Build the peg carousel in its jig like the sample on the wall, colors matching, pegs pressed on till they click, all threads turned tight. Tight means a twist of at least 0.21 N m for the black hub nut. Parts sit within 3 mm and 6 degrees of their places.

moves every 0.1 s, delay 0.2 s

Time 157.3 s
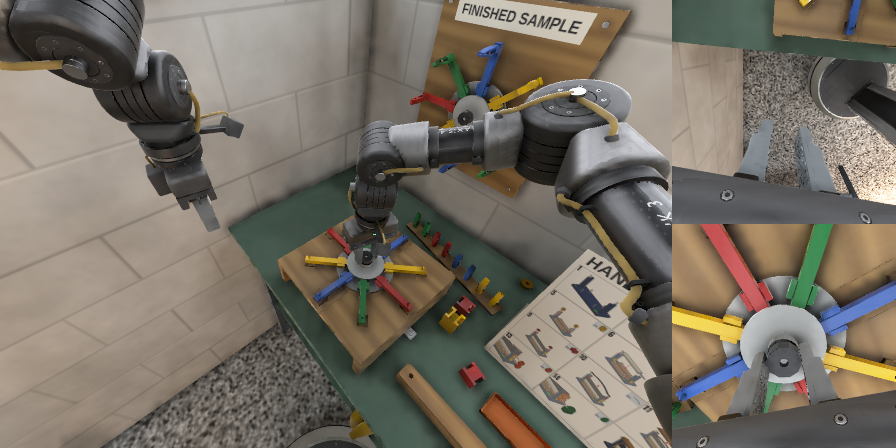C548 R518635346500600500406500466040e571544329 L446584329500600500552500414023e392499302 E500547

R500498499500475500500
R500498499500454500500e496488499
R500498500500444500500
R500499500500442500500
R500499500500441500500e494486498
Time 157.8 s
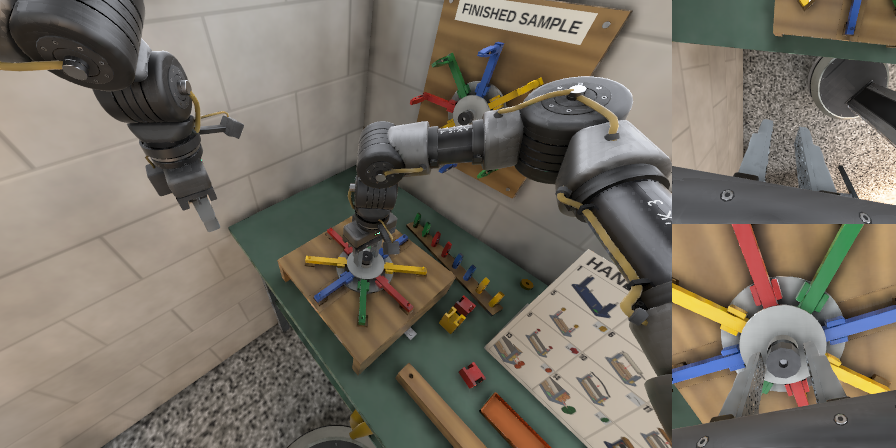C548 R517634346500600500430500429040e570540328 L446584329500600500552500414023e392499301 E500547

R500500500500441500500
R500500500500441500500
R500500500500442500500e493487498
R500500500500442500500
R500499500500441500500e492485497
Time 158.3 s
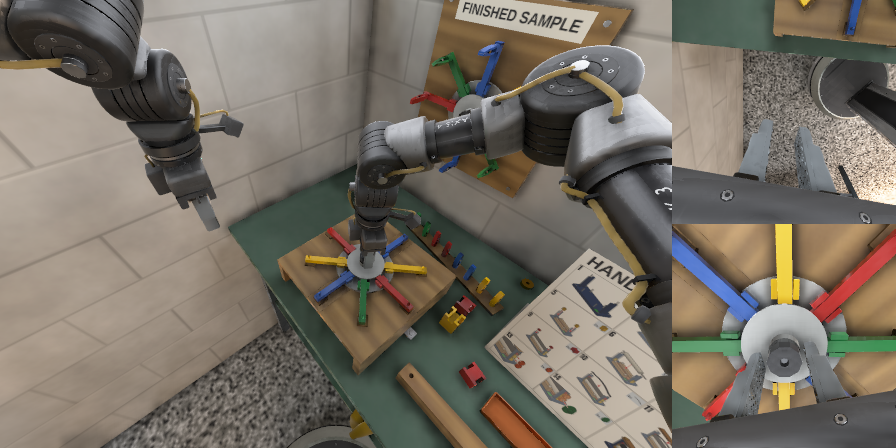C548 R518634346500600500531500405040e567533327 L446584329500600500552500414023e392499301 E500547

R500500499500441500500
R500499500500441500500e497493498
R500500500500442500500
R501500500500442500500e501500500
R500500500500441501500e503503501
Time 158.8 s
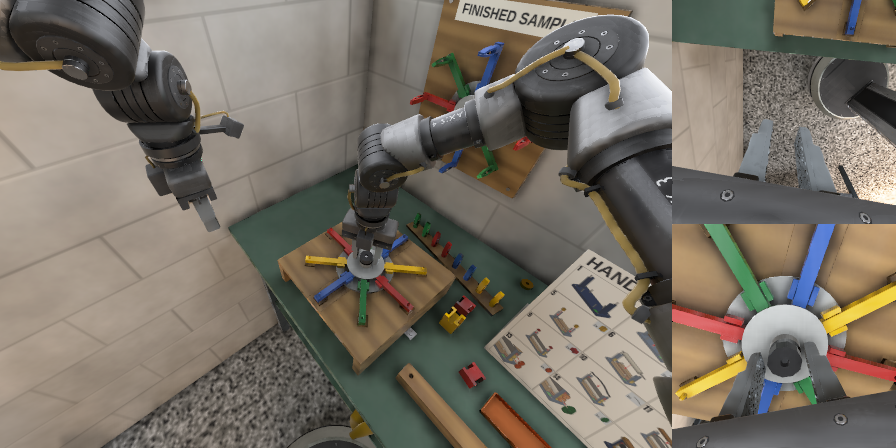C548 R518634346500600500599500483040e564528326 L446584329500600500552500414023e393499301 E500547

R500500500500441501500e502500500
R500500500500441500500e499500500
R500500499500440500500e499499500
R500500499500441500500e501500500
R500499500500442500500e500500500
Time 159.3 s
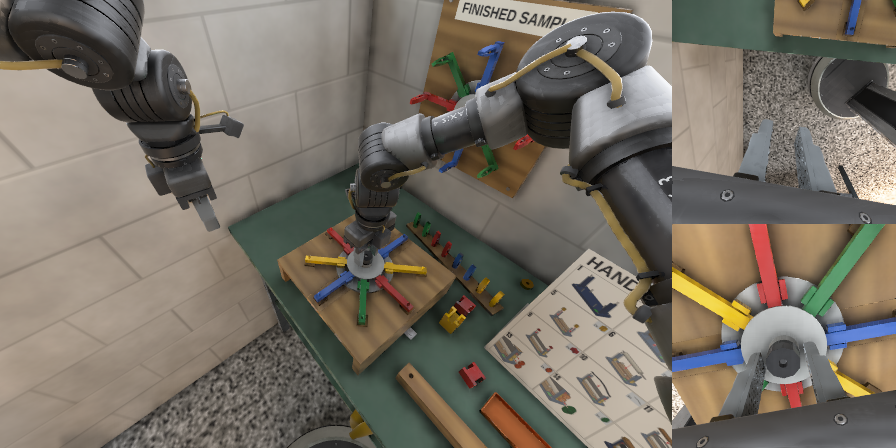C548 R517634346500600500560500580040e564528326 L446584329500600500552500414023e392499301 E500547

R500500500500442500500e502501500
R500500500500442500500
R500500500500441500500e501500500
R500499500500441500500
R501500500500442500500
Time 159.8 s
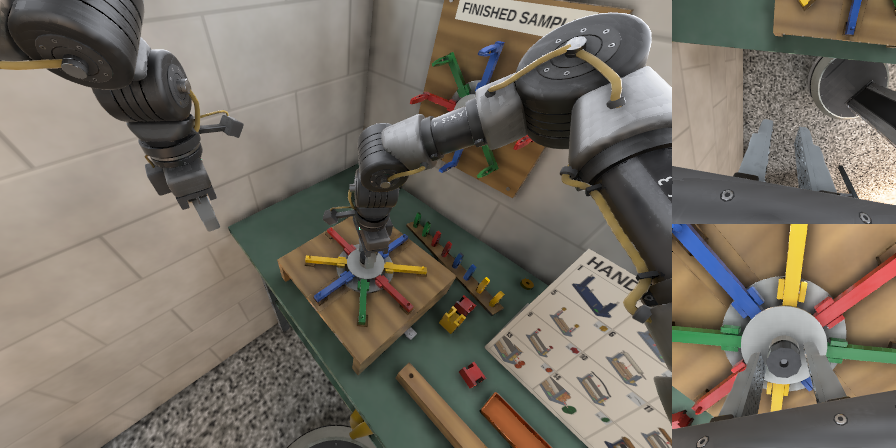C548 R517634346500600500458500591040e563527326 L446584329500600500552500414023e392499301 E500547

R500500500500445500460
R500500499500465500500
R500500500500487500500
R500500500
hold
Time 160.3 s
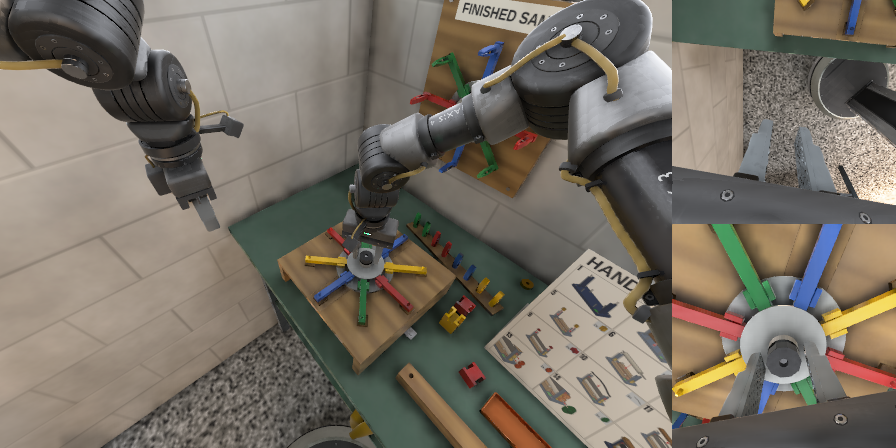C548 R518634346500600500404500528040e561524325 L446584329500600500552500414023e392499301 E500547

hold
hold
hold
hold
hold
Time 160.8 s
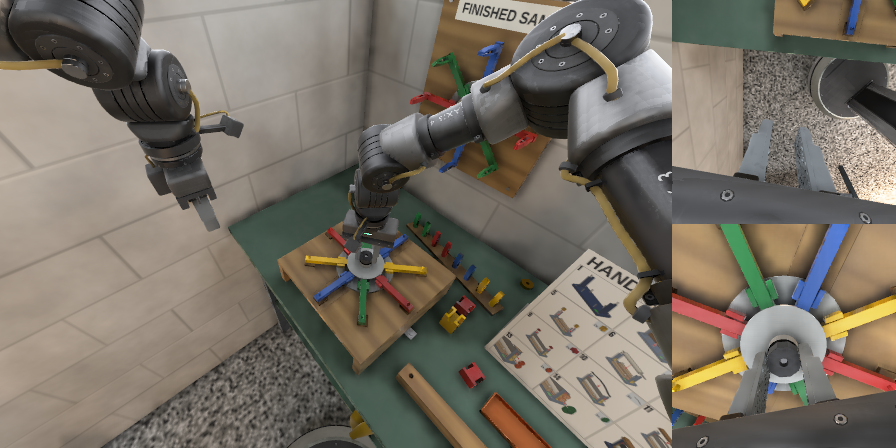C548 R518634346500600500404500528029e561524325 L446584329500600500552500414023e392499301 E500547

R500501500
R500502500500504500500
R500502500500524500500
R500502500500546500500
R500502500500557500500
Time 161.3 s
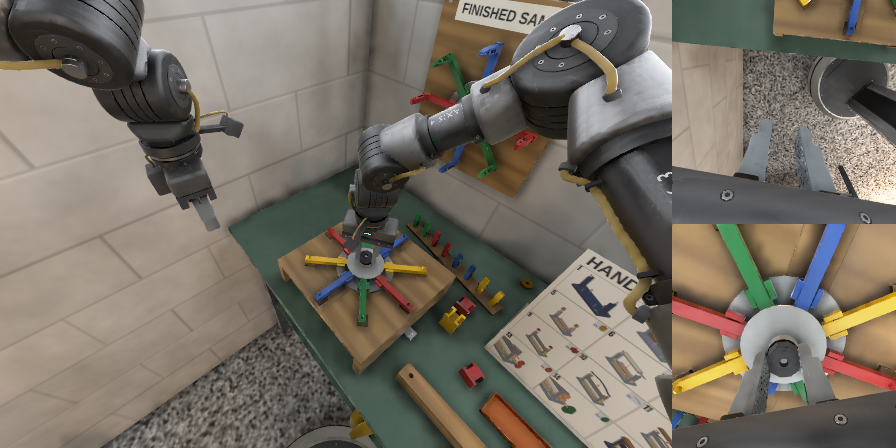C548 R518634346500600500409500541029e562525326 L446584329500600500552500414023e392499302 E500547

R500503500500560500500
R500503500500559500500
R500503500500559500500
R500503500500560500500
R500503500500559500500
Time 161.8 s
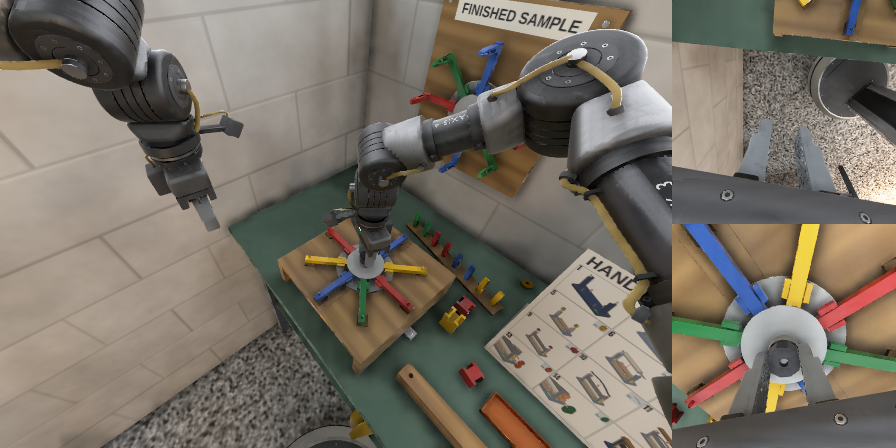C548 R518634346500600500481500598029e566531327 L446584329500600500552500414023e392499302 E500547

R500503500500560500500e505512502
R500503500500560500500
R500503500500560500500
R500503500500559500500
R500503500500559500500e503507501
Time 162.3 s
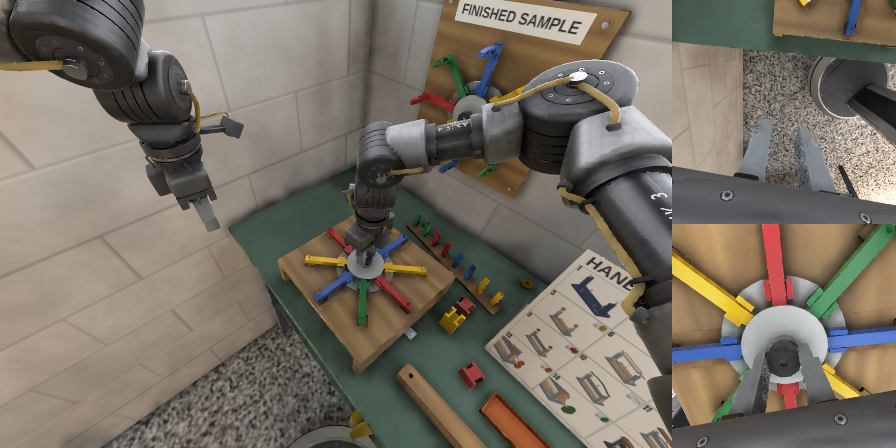C548 R518634346500600500585500553029e570539328 L446584329500600500552500414023e392499302 E500547

R500503500500560500500e500502500
R500503500500560500500e500500500
R500503500500559500500e500502500
R500503500500559500500e500501500
R500503500500559500500e500501500
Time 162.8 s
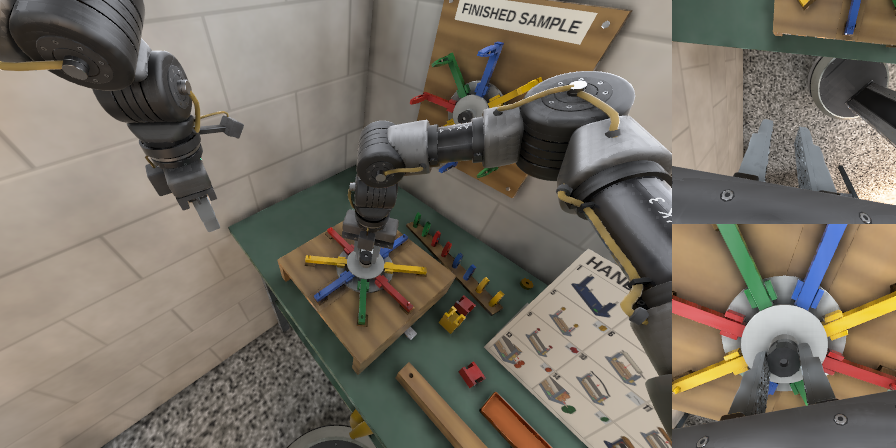C548 R518634346500600500587500450029e570541328 L446584329500600500552500414023e392499302 E500547

R500503500500559500500
R500503500500560500500e500501500
R500503500500560500500
R500503500500560500500e499499500
R500503500500559500500
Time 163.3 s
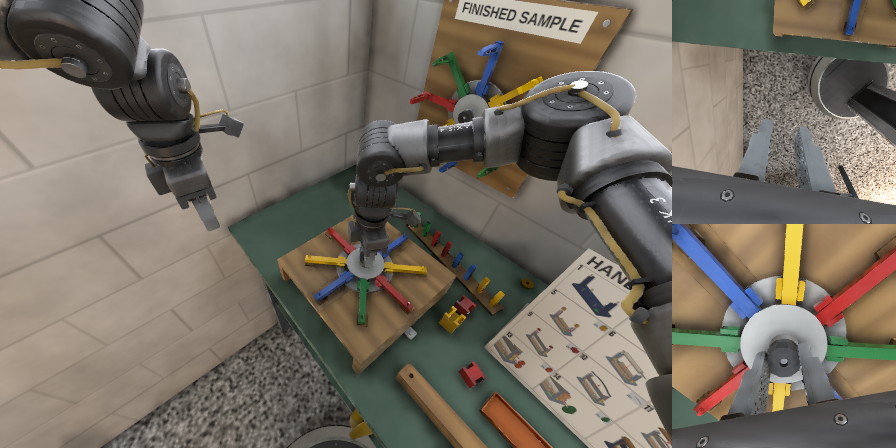C548 R517634346500600500497500400029e570541329 L446583329500600500552500414023e392499301 E500547

R500503500500559500500e499500500
R500503500500560500500
R500503500500555500511e503508501
R500503500500536500500
R500503500500514500500
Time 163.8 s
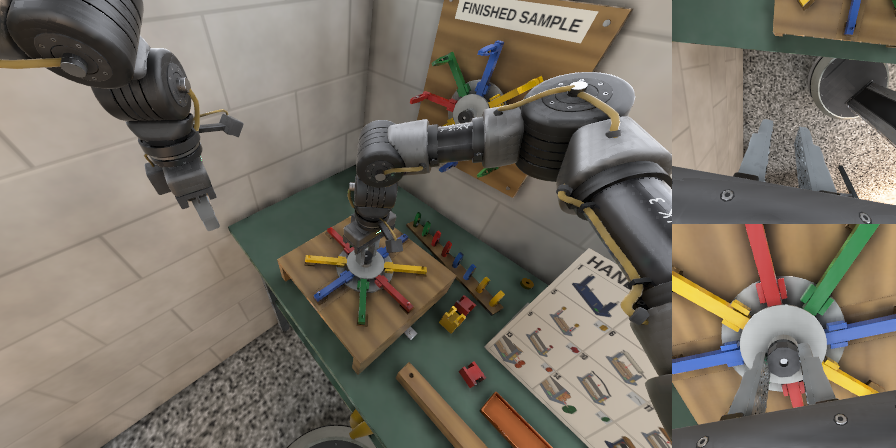C548 R517634346500600500411500454029e571542329 L446584329500600500552500414023e392499301 E500547

R500501500
R500499500500496500500
R500498500500477500500
R500497500500456500500e497488499
R501498500500446500500
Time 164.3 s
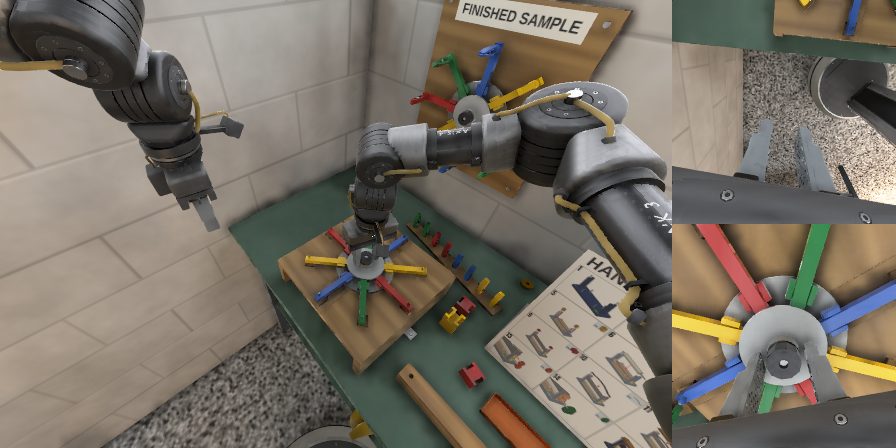C548 R517635346500600500412500452040e571543329 L446584329500600500552500414023e392499301 E500547

R500499499500444500500
R500500500500444500500e495485498
R500500500500443500500
R500499500500443500500
R500499500500444500500
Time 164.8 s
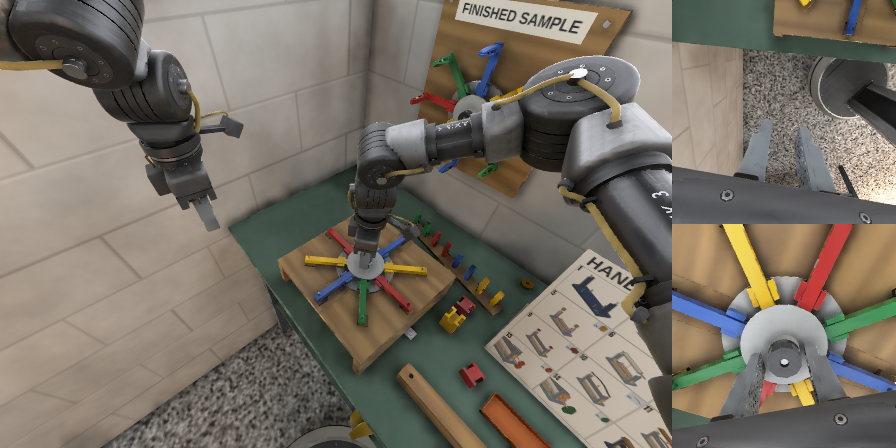C548 R518634346500600500495500400040e568535328 L446584329500600500552500414023e392499301 E500547

R501500500500444500500e493488498
R500500500500443500500
R500500499500444500500
R500500499500444500500e497493498
R500500500500444500500
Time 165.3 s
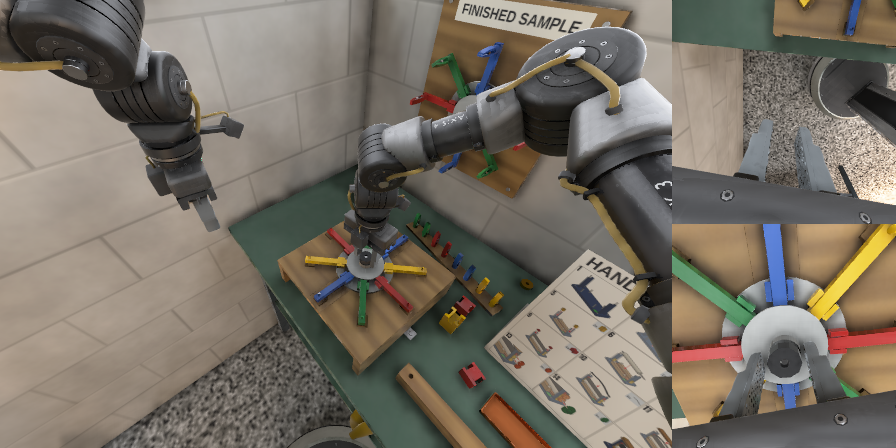C548 R518635346500600500584500446040e565530327 L446584329500600500552500414023e392499301 E500547

R500500500500443500500e500500500
R500499500500443500500
R500500500500444500500e502500500
R500500500500443500500
R500500500500443500500e502501500
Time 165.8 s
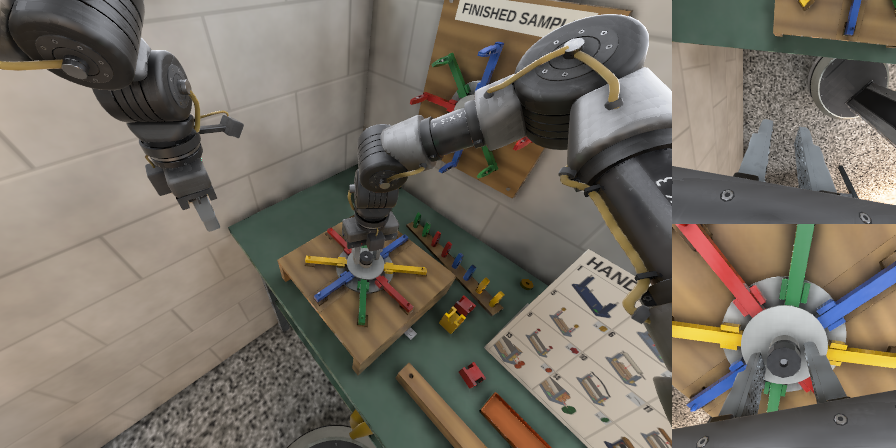C548 R518634346500600500593500536040e564528326 L446584329500600500552500414023e392499301 E500547

R500499500500443500500e502500500
R501500500500444500500e503503501
R500500500500444500500
R500501500500443500500e500500500
R500500500500443500500e500500500
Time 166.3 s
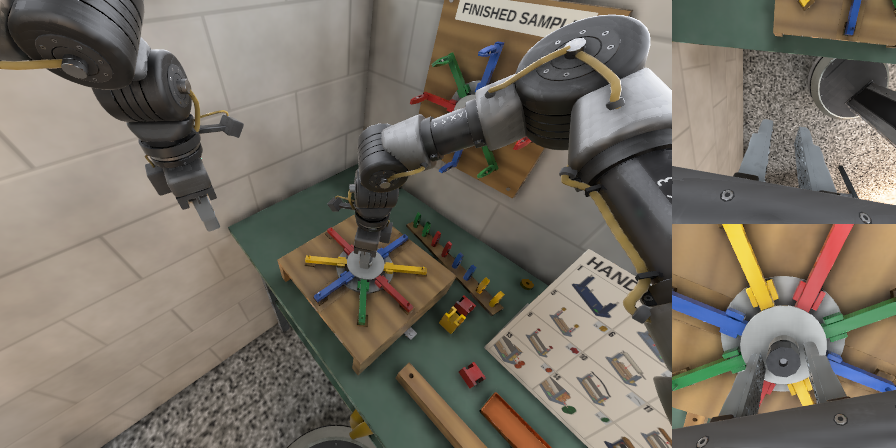C548 R518634346500600500505500600040e564528326 L446584329500600500552500414023e392499301 E500547

R500500500500447500460e502501500
R500499500500466500500
R500500499
hold
hold
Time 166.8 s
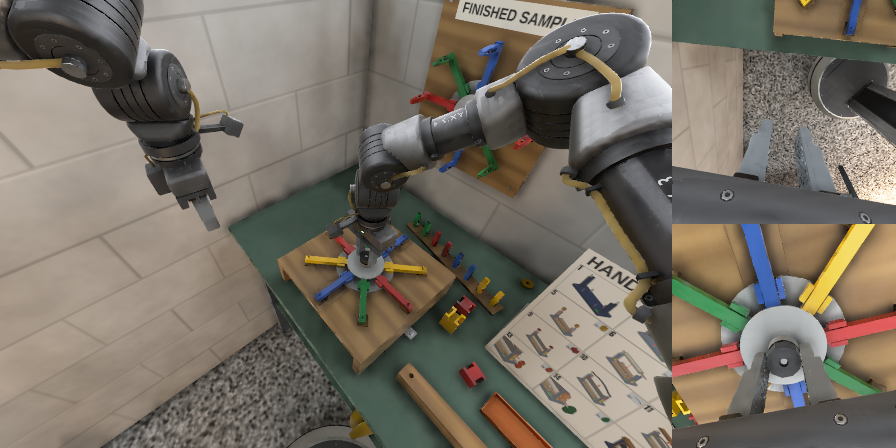C548 R518634346500600500438500579030e564528326 L446584329500600500552500414023e392499301 E500547

hold
R500501500
R500502500500503500500
R500502500500521500500
R500502500500540500500
R500502500500549500500
R500502500500551500500
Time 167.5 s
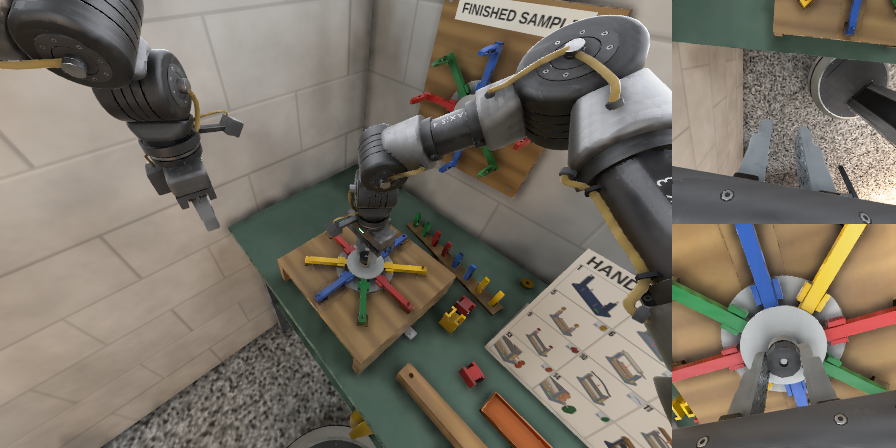C548 R518634346500600500456500590030e565530327 L446584329500600500552500414023e392499301 E500547

R500502500500552500500
R500502500500552500500
R500502500500552501500
R500502500500551501500
R500502500500551500500
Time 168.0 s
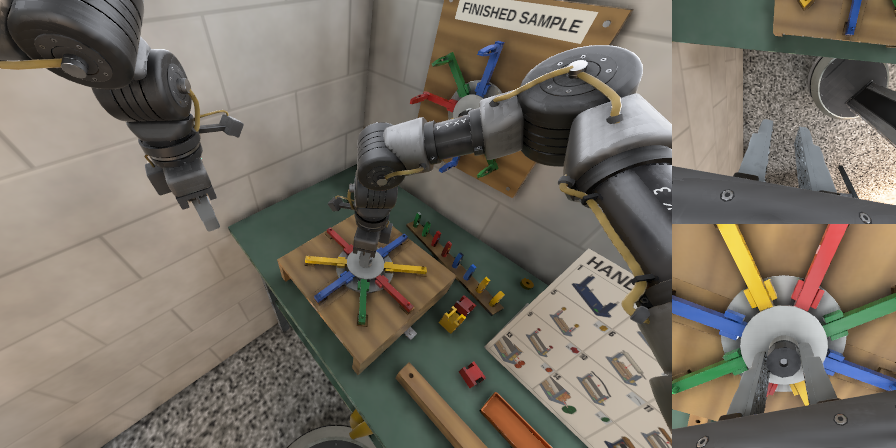C548 R518634346500600500537500593030e568535328 L446584329500600500552500414023e392499301 E500547

R500502500500552500500
R500502500500552500500e502509501
R500502500500552500500e499500500
R500502500500551500500
R500502500500551500500e500500500
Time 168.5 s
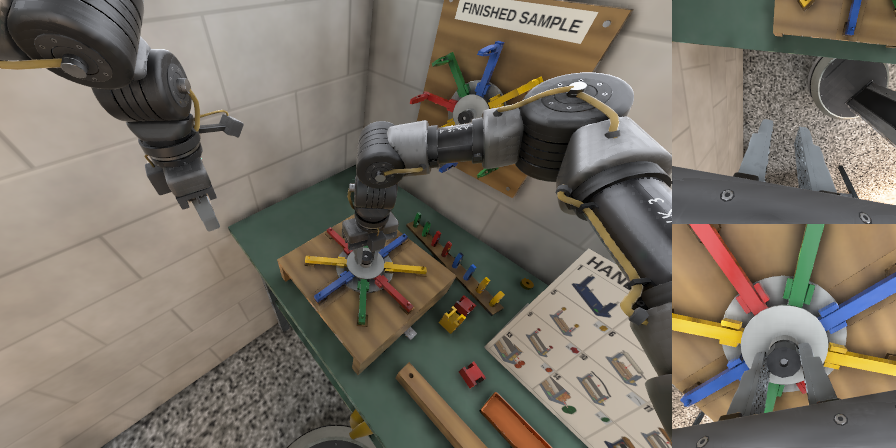C548 R517635346500600500599500515030e570541328 L446584329500600500552500414023e392499301 E500547

R501502501500552500500e500499500
R501502501500549500500
R501502500500532500500
hold
R500502500500503500500
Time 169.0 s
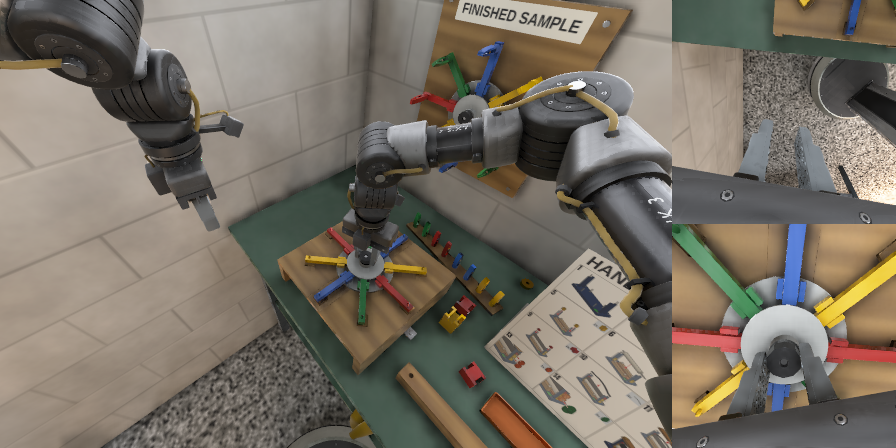C548 R518635346500600500575500434030e571542329 L446584329500600500552500414023e392499302 E500547

hold
hold
R500502500500512500500e500499500
R500502500500523500500e499496500
R501502500500528500500
R501502500500526500500e501502500
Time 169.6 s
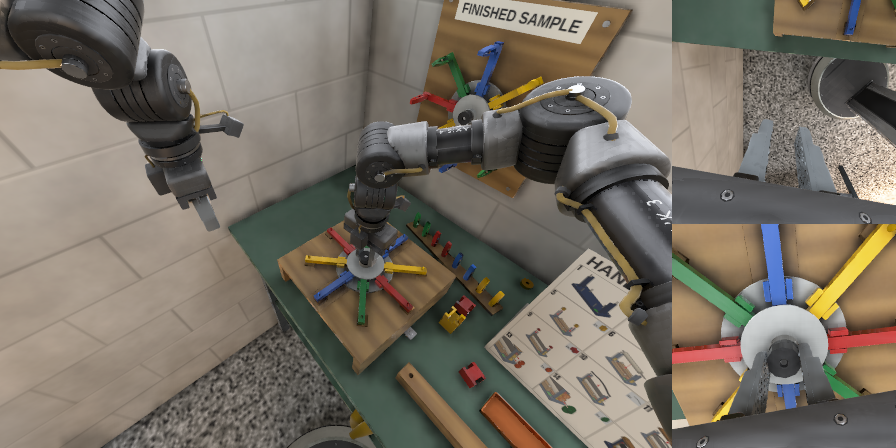C548 R517635346500600500564500423029e570541328 L446584329500600500552500414023e392499302 E500547

R500502500500517500500
hold
hold
hold
R500502500500510500500
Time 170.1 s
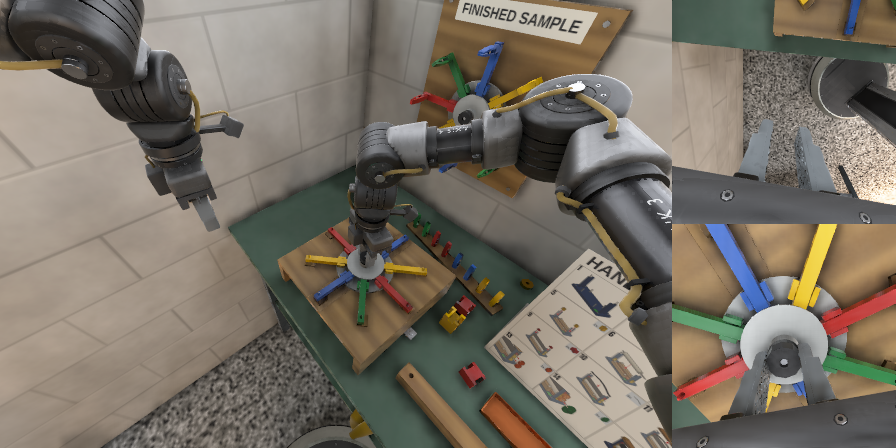C548 R517635346500600500539500408029e570541328 L446584329500600500552500414023e392499302 E500547

R500502500500519500500
R500502500500522501500e500498500
R500502500500521501500
R500502500500515500500e500498500
hold
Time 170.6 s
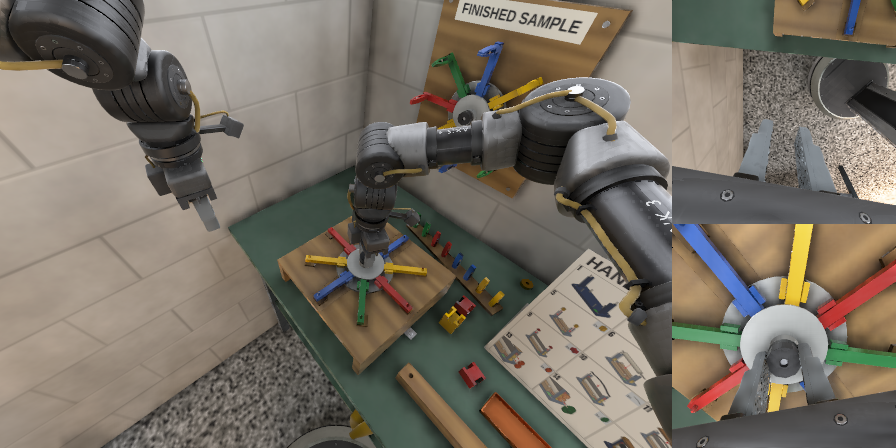C548 R517635346500600500516500401029e570542329 L446584329500600500552500414023e392500302 E500547

hold
hold
R500500500500500500500
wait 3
R500500500500500500517
hold
hold
